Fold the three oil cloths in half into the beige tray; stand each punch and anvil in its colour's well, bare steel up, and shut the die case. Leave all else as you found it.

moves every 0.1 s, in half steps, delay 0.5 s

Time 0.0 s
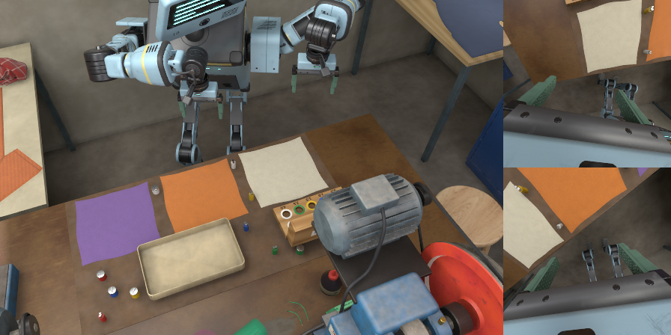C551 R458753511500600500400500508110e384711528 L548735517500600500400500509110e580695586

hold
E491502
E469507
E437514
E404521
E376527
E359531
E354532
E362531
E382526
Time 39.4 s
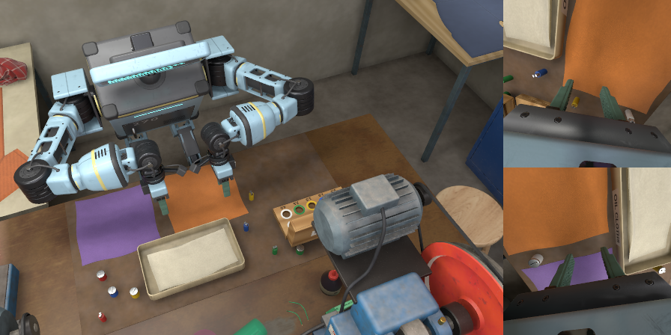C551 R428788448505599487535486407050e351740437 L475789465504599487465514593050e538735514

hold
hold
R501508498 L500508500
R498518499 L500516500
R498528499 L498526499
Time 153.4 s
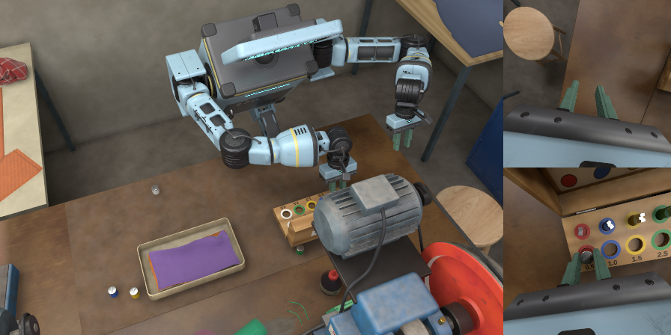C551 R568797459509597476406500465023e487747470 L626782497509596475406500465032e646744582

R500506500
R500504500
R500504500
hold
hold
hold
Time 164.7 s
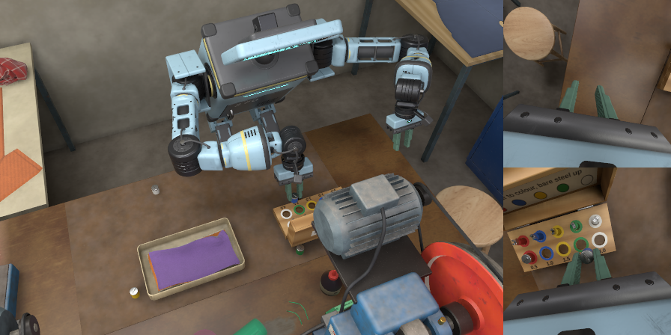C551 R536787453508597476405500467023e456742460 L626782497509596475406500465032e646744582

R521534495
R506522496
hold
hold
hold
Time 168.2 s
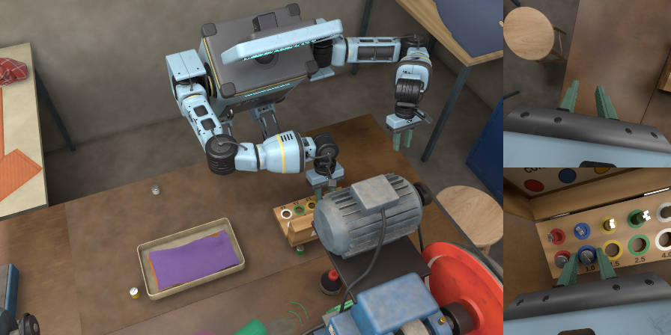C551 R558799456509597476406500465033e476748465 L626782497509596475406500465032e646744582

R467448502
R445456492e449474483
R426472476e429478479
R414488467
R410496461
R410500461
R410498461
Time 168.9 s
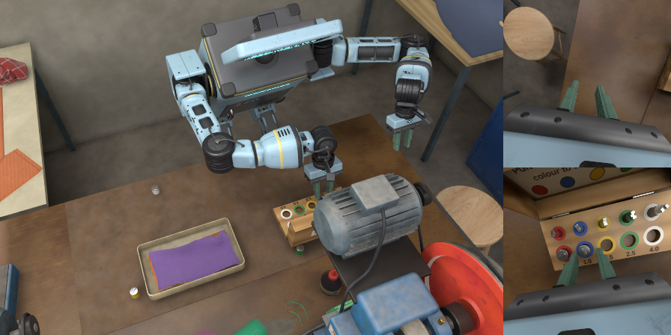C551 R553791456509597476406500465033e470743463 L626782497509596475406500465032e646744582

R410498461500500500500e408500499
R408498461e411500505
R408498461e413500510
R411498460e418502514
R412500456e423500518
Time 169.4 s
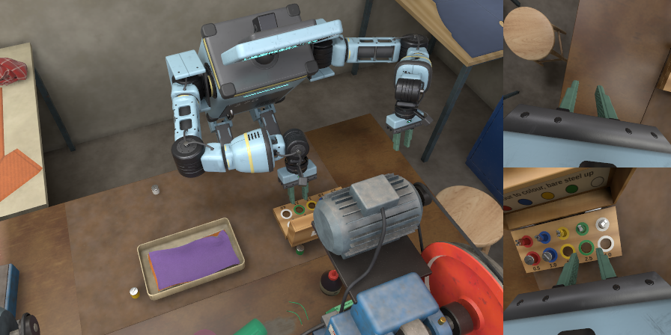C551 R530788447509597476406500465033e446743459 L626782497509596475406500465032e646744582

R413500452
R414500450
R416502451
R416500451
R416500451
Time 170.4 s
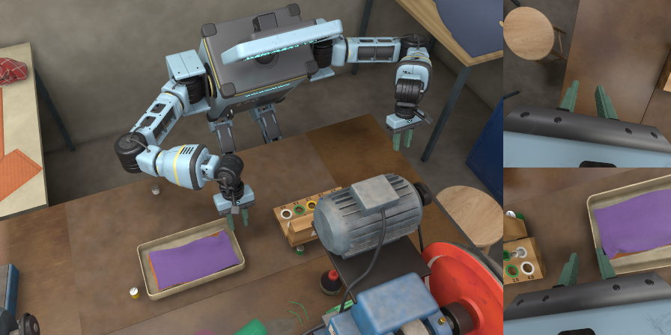C551 R482788424509597476406500465033e407746468 L626782497509596475406500465032e646744582

R414502450500500500500e477502517
R416500451e482500514
R416500451
R416502451
R415502448
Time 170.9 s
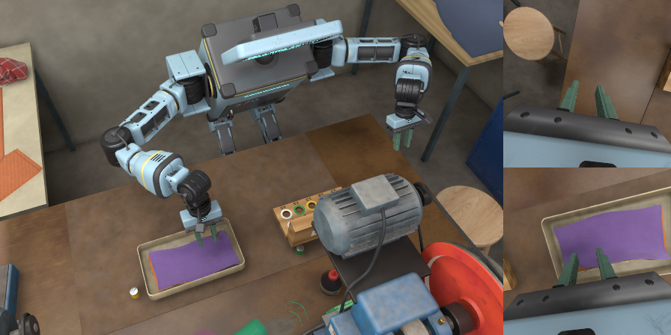C551 R461788412509597476406500465033e398745473 L626782497509596475406500465032e646744582

R415500448
R414500450
R418502452
R431518457
R446536462
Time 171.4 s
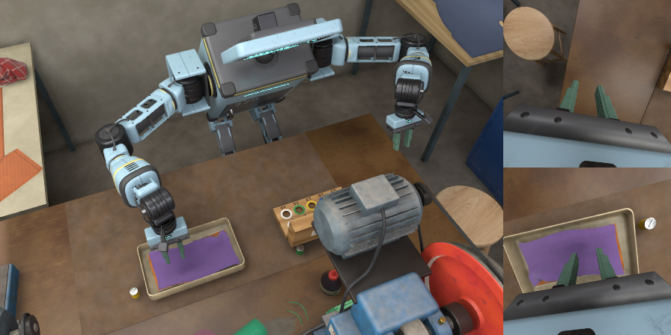C551 R438788399509597476406500465033e394746477 L626782497509596475406500465032e646744582

R462538471
R474530477
R487514489
hold
R500500500
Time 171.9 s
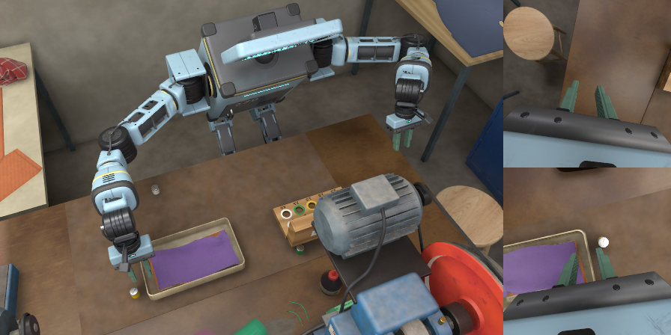C551 R416790386510597476406501465033e397747474 L626782497509596475406500465032e646744582

hold
hold
R500504500e497494501
R500510500
R501516498
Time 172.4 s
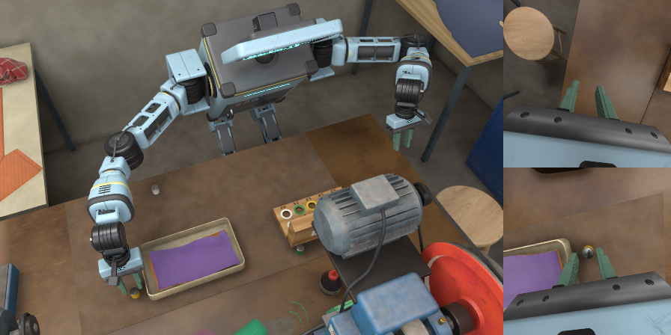C551 R410796381509597476406500465033e402749471 L626782497509596475406500465032e646744582

R501520498
R501522498
R500518500
R500514500
R500510500
hold
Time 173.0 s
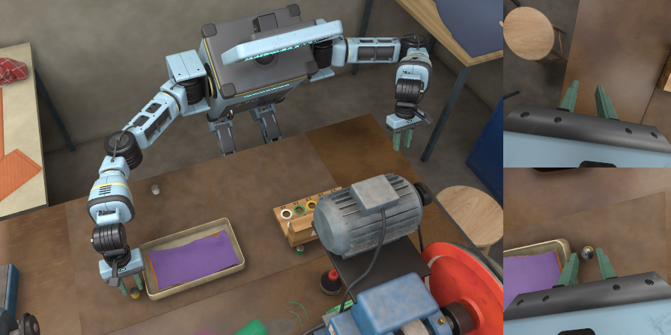C551 R410798381509597476406500465033e402749471 L626782497509596475406500465032e646744582

hold
hold
R500500500500500500467
hold
hold
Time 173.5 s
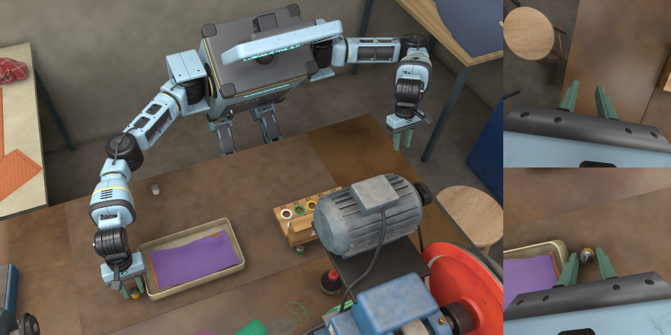C551 R410802381509597476406500465033e402751471 L626782497509596475406500465032e646744582

hold
hold
hold
R500476500
R502450501
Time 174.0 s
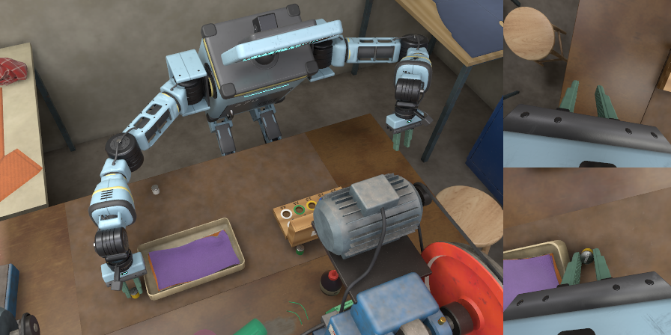C551 R410802381509597476406500465023e402751471 L626782497509596475406500465032e646744582

R511428511
R526426527
R550450543
R573482551e464490527
R585496554e473494522
R588498557
R588498557
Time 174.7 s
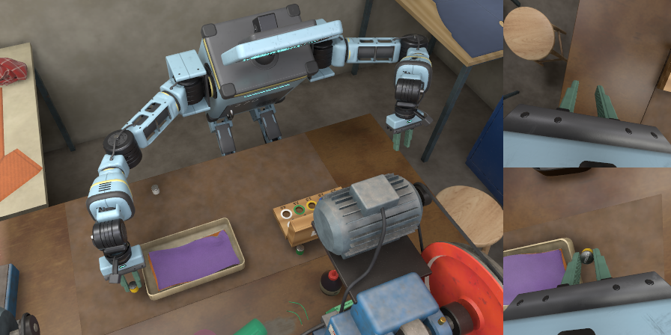C551 R412791383509597476406500465023e401747471 L626782497509596475406500465032e646744582

R586500556
R588498555
R588498555
R588498555
R586498554e518494487
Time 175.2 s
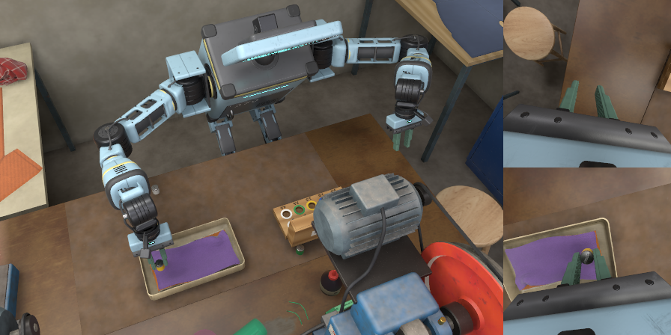C551 R432787396509597475406499465023e393745477 L626782497509596475406500465032e646744582

R586498554e526490482
R586498556e529490481
R586498556
R584496554
R586498554
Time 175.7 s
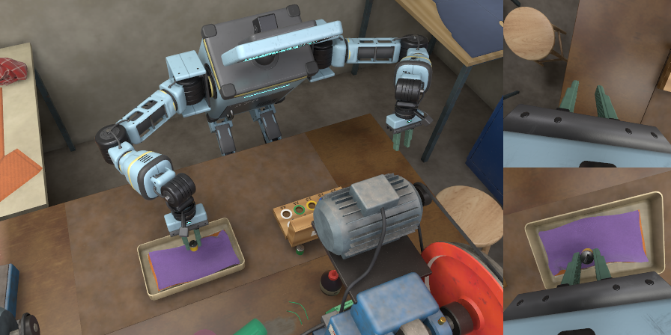C551 R458786413509597476406500465023e396745475 L626782497509596475406500465032e646744582

R586498554
R588498550
R589500547e568490472
R593502544e576490473
R594502540e584492476
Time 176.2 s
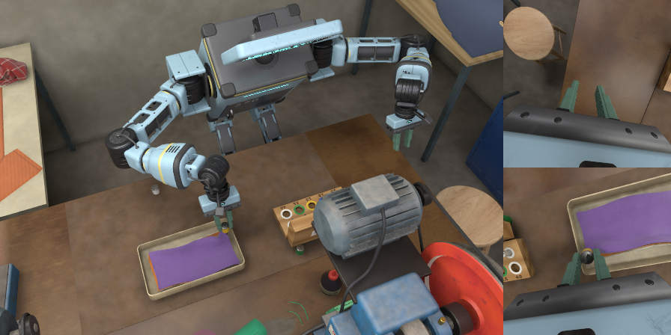C551 R481786427509597476406500465023e406744469 L626782497509596475406500465032e646744582

R595502538e589494480
R593502537e591494485
R593504537e592498490
R595504538e594500495
R595506536e594496501
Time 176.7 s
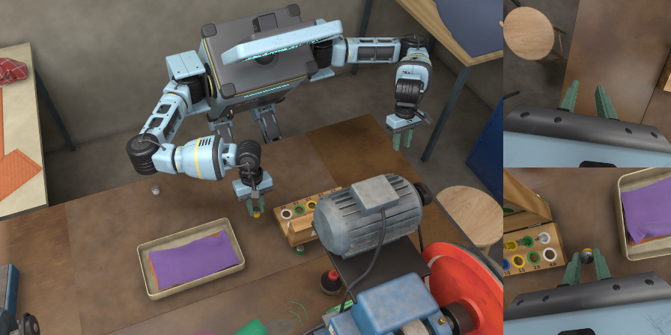C551 R503786438509597476406500465023e421743463 L626782497509596475406500465032e646744582

R593508531
R584516521
R569526511
R544532502
R522534498
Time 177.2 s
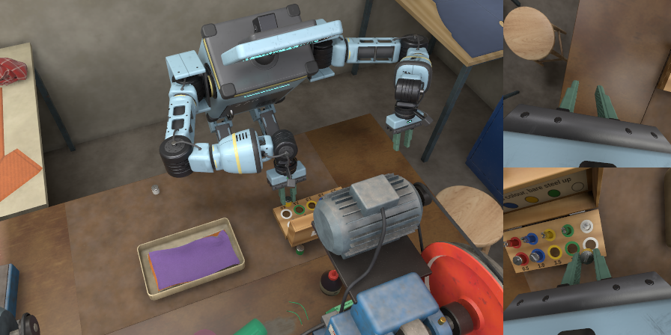C551 R529787448509597476406500465023e445742459 L626782497509596475406500465032e646744582

R507522498
hold
R498498499
hold
hold
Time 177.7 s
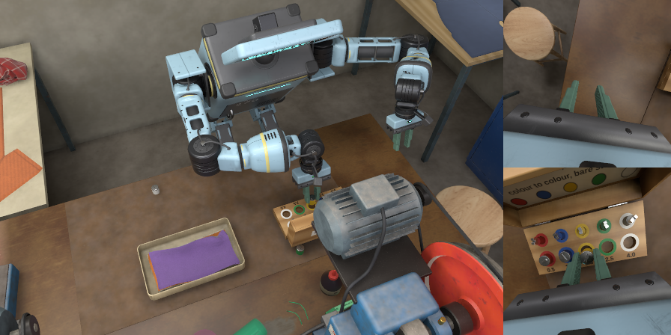C551 R547794452509597476406500465023e465745462 L626782497509596475406500465032e646744582

hold
R500502500
R500504500
R500506500
R500504500
R500504500
R500506500
R500506500
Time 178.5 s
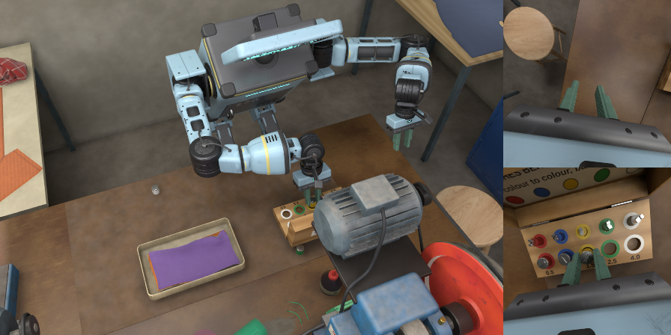C551 R547795452509597476406500465023e465746461 L626782497509596475406500465032e646744582

R500504500
hold
hold
hold
R500502500
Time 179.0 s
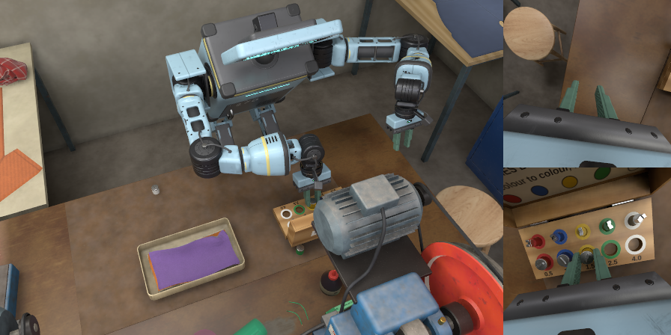C551 R547797452509597476406500465023e465747461 L626782497509596475406500465032e646744582

R500506500
R500508500
R500506500
R500504500
R500504500
hold
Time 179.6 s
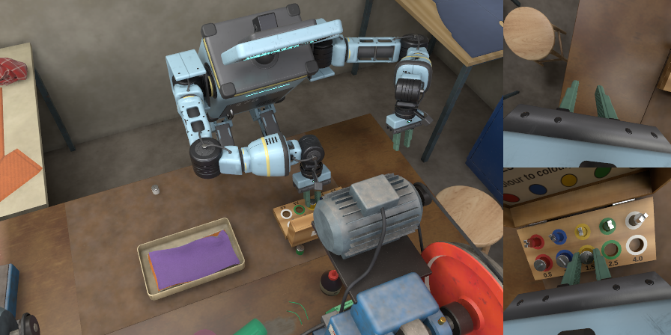C551 R547798452509597476406500465023e465747461 L626782497509596475406500465032e646744582

hold
hold
R500500500500500500510
hold
hold
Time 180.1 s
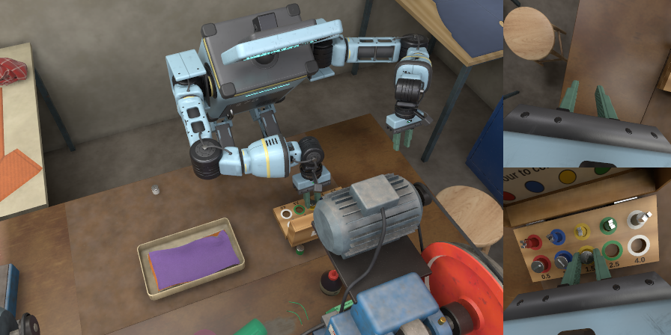C551 R547799452509597476406500465023e465748461 L626782497509596475406500465032e646744582

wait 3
R493480506500500500511
R486458510e486472497
R463450512500498500500
R440458511499496502500
R419474505500492500500
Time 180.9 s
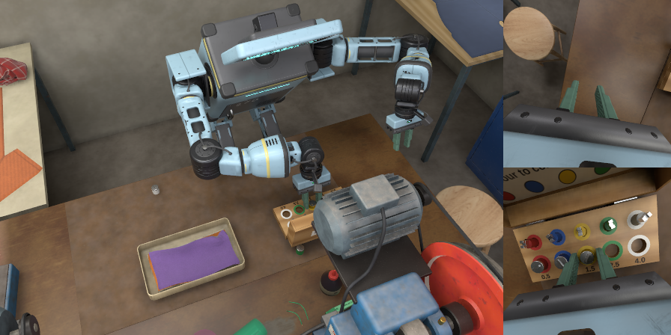C551 R547799452509597476406500465033e465748461 L626782497509596475406500465032e646744582

R408490501500490500500
R402498499502488501500e398500498
R402498499502488501500e400498505
R404498500500490500500e400502511
R404500500500490500500e401504518
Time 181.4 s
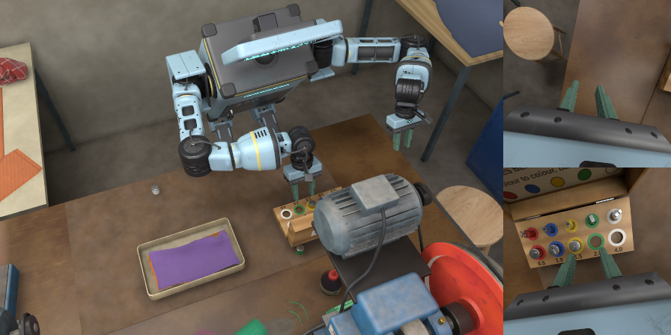C551 R535789454510596476408500462044e453743459 L626782497509596475406500465032e646744582

R402498499502490501500e398502526
R401498501502488501500
R404498500499488502500
R404498500499490502500
R403498502502490501500
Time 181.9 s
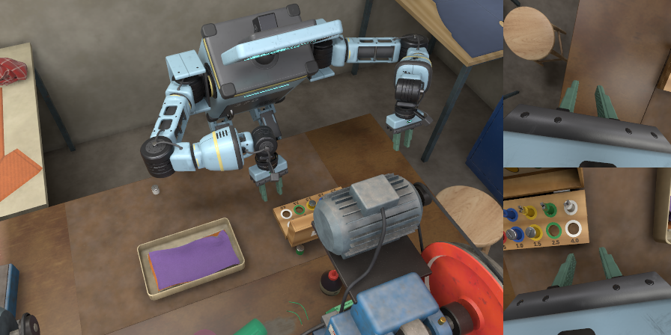C551 R511789454513596477412500453044e431743460 L626782497509596475406500465032e646744582

R404500506502488501500
R405502513500484500500
R407502520500482500500
R406502526500480500500
R406504527500480500500
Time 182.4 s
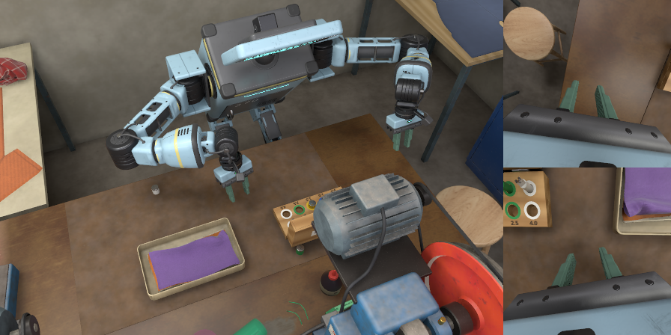C551 R485788455515597478417500444044e404745470 L626782497509596475406500465032e646744582

R406504526500480500500
R406504527500480500500
R406504526501480503500
R405502526501480503500e462504605
R405502526500480500500
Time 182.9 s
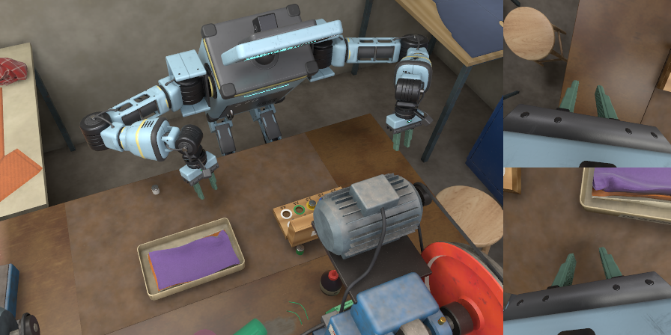C551 R459789460518596481427500432044e380747491 L626782497509596475406500465032e646744582

R409506525500482500500
R420516525500484500500
R434526522500488500500
R449528517500492500500e499508553
R465524512499494502500
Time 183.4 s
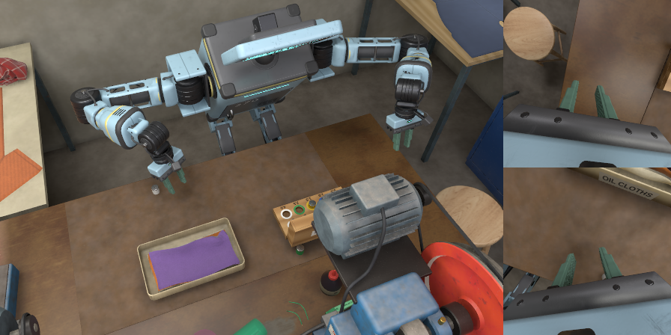C551 R434789467521597485441500419044e365747520 L626782497509596475406500465032e646744582

R483514506
hold
hold
R500500500
hold
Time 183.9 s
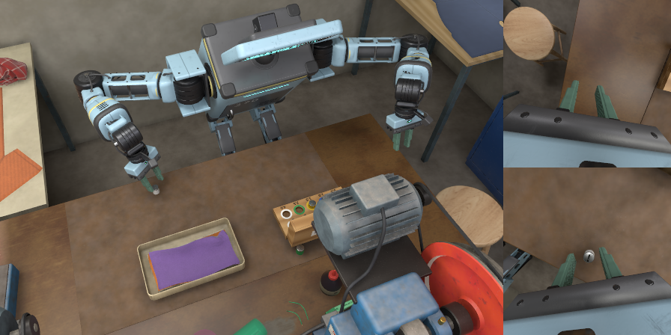C551 R416795473523596487450500413044e361748543 L626782497509596475406500465032e646744582

hold
R502504501500500500494
R502510501
R499516502
R499520502
R501520503
R501518503
R499514502
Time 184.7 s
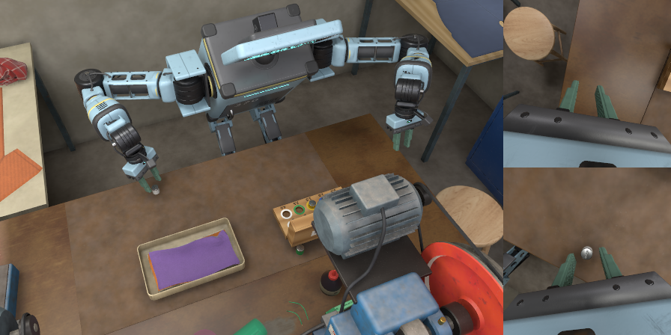C551 R415796473522597487451500413039e362748545 L626782497509596475406500465032e646744582

R500510500
hold
R502502501
hold
hold
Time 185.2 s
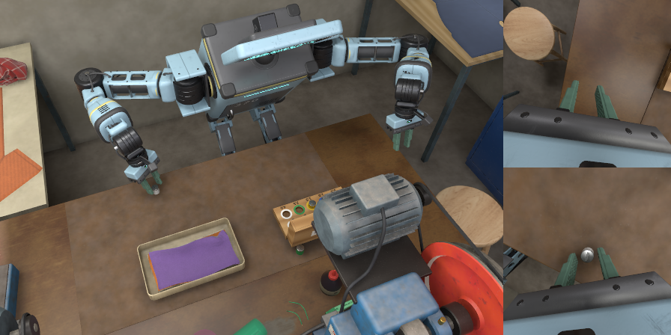C551 R415801474522597487451500413038e362748546 L626782497509596475406500465032e646744582

R500500500502500501462
hold
hold
hold
hold
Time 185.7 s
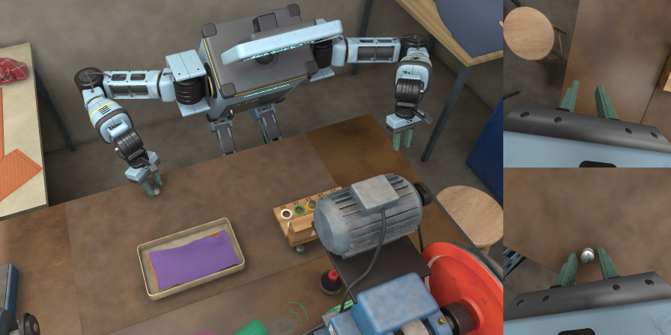C551 R415802474522597487451500413038e362747546 L626782497509596475406500465032e646744582

hold
R503478499
R510456497500502500500e498506493
R535444486498508499500
R564446477500514500500
R585464473500516500500
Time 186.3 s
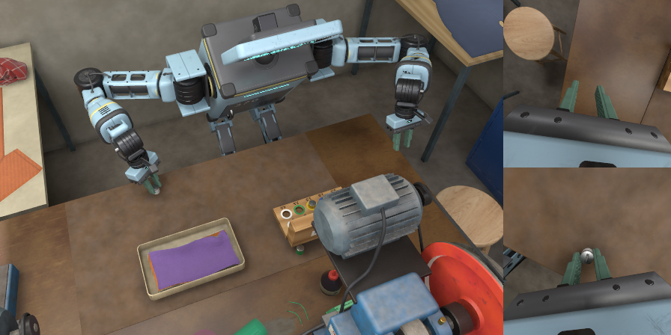C551 R415802474522597488451500413023e362747545 L626782497509596475406500465032e646744582

R594484474500518500500
R595494474500518500500
R595496474501518498500
R596498472501518498500
R596496472500520500500
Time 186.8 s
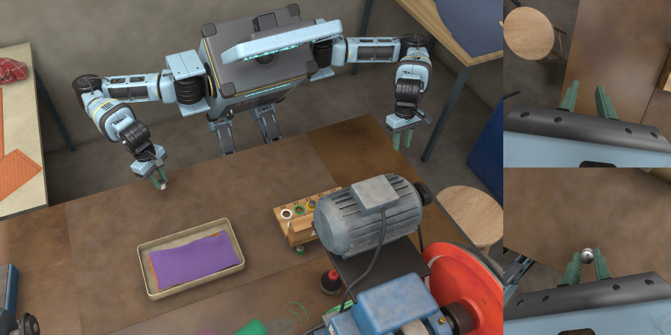C551 R425791471521597486445500417023e362747537 L626782497509596475406500465032e646744582

R597496475498520499500
R597496475498518499500e571496397
R595496474500518500500e579492404
R595496474500518500500e589490412
R595496474500518500500
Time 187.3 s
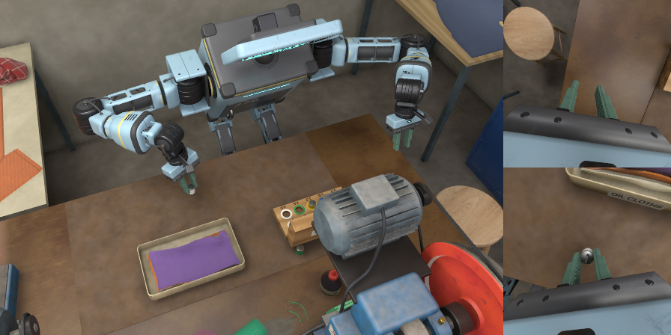C551 R453789463518597483430500428023e373747501 L626782497509596475406500465032e646744582

R595496474500518500500
R595498474498518499500
R597496475498518499500
R595496474500518500500e600492457
R595496476501518498500e598486467
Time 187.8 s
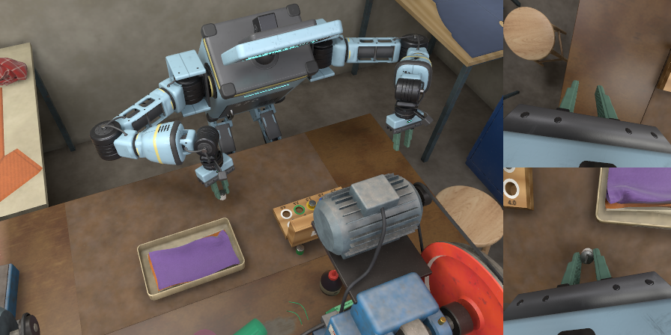C551 R479788455515597479419500441023e395745475 L626782497509596475406500465032e646744582

R594500478498518499500
R593502480498516499500
R583514484498512499500
R567522487498508499500
R542530490
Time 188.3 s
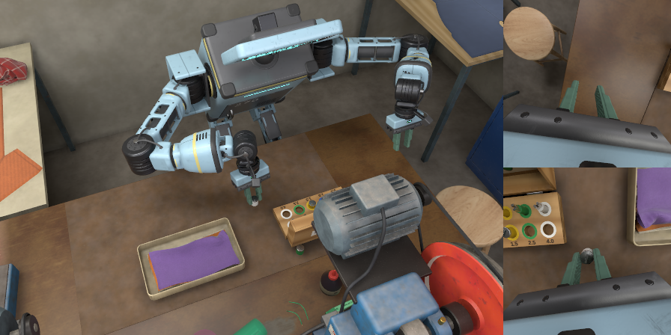C551 R505788448511597478410500456023e423744462 L626782497509596475406500465032e646744582

R522532493
R508522497
hold
hold
hold
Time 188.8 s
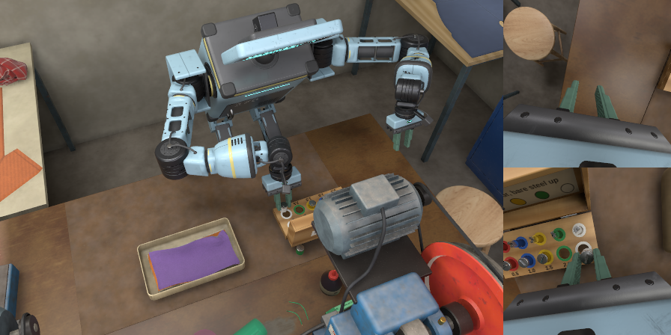C551 R524791444509597476406499465023e441744459 L626782497509596475406500465032e646744582

hold
R499502502
R499504502
R499506502
R500506500
R500506500
R500504500
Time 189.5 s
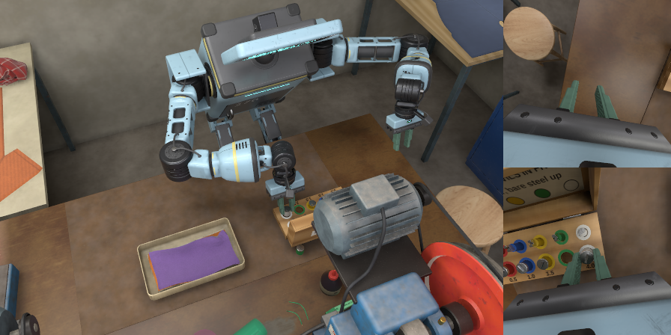C551 R525795444509597475406500465023e444747459 L626782497509596475406500465032e646744582

R499504502
R500504500
R500504500
hold
hold
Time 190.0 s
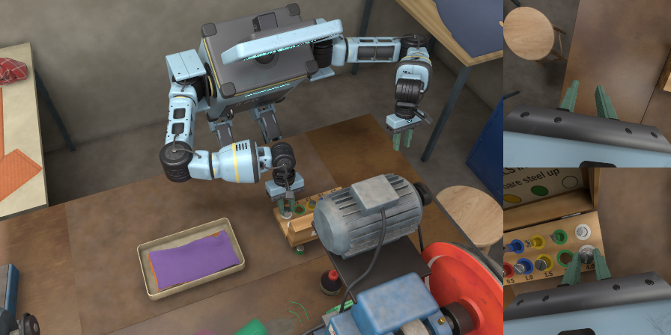C551 R525797444509597475406500465023e444748459 L626782497509596475406500465032e646744582

hold
R500502500
R500504500
R500506500
R500506500
R500506500
R500504500
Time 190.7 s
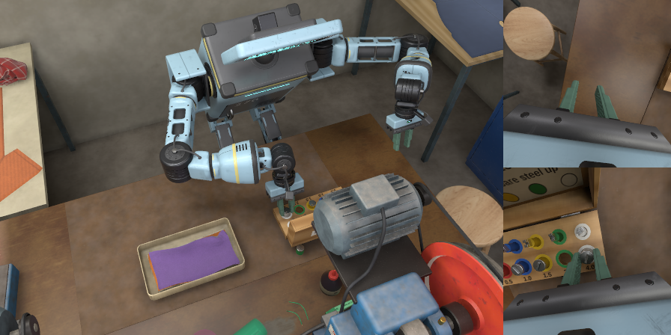C551 R525798444509597475406500465023e444748459 L626782497509596475406500465032e646744582

R500502500
hold
hold
R500502500502500501510
Re498494499
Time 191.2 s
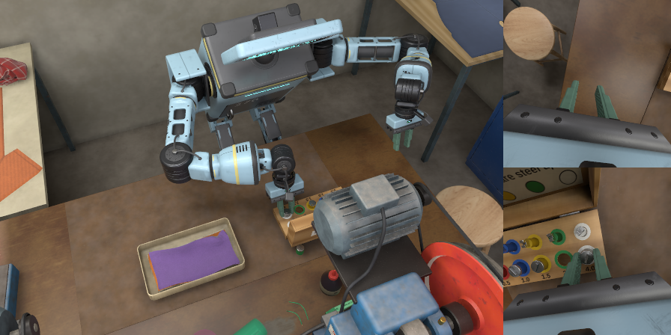C551 R525799444509597475406500465023e444749459 L626782497509596475406500465032e646744582

hold
R500500500
hold
hold
R497482503500500500503
R492464505
